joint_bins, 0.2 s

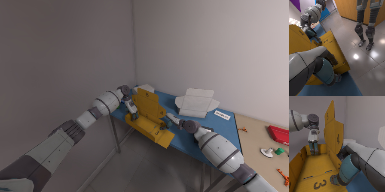R joints 49 32 -52 90 79 -30 2, 720 42 916, -2 66 -75, 83 43 35, 60, tips 23 18 153, 30 99 155, 6 99 155. L joints 61 35 -41 68 79 -98 -90, 730 303 908, 5 16 -99, 34 93 17, 23, tips 22 -39 152, 30 -82 154, 6 -84 154. Torso joints 547. Base. Head 15 33. Camera 141 22 1547, 81 22 -54, 26 -97 0

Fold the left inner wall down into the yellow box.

128 128 128 128 128 128 128 149 128 128 128 128 128 128 128 128 128 128 128 128 128 128 128 128 15 128 127 128 128 129 128 128 129 128 128 128 128 128 128 128
